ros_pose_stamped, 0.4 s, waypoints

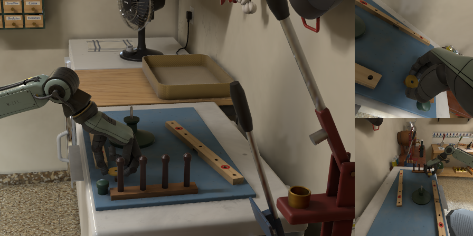R 586 -32 49, 1 0 -100, 99 12 1, 34, tips 19 29 148, 31 82 150, 8 83 150, -13 48 73. Base. Camera 758 -1337 681, -1 94 -35, 100 2 3
pose: {position: {x: 0.5863, y: -0.0318, z: 0.0491}, orientation: {x: 0.665, y: 0.747, z: 0.002, w: 0.002}}
gripper: {position: 0.0345}
thumb: {thumb_x: 0.0194, thumb_y: 0.0288, thumb_z: 0.1482}
index: {index_x: 0.0310, index_y: 0.0818, index_z: 0.1498}
middle: {middle_x: 0.0079, middle_y: 0.0830, middle_z: 0.1495}
ring: {ring_x: -0.0133, ring_y: 0.0485, ring_z: 0.0733}
base: {forward: 0.0000, left: 0.0000, turn_left: 0.000}

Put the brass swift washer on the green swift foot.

pose: {position: {x: 0.5862, y: -0.0318, z: 0.0625}, orientation: {x: 0.665, y: 0.747, z: 0.002, w: 0.001}}
gripper: {position: 0.0195}
thumb: {thumb_x: 0.0209, thumb_y: 0.0433, thumb_z: 0.1453}
index: {index_x: 0.0301, index_y: 0.0736, index_z: 0.1477}
middle: {middle_x: 0.0079, middle_y: 0.0767, middle_z: 0.1474}
ring: {ring_x: -0.0134, ring_y: 0.0501, ring_z: 0.0683}
base: {forward: -0.0001, left: 0.0000, turn_left: 0.000}
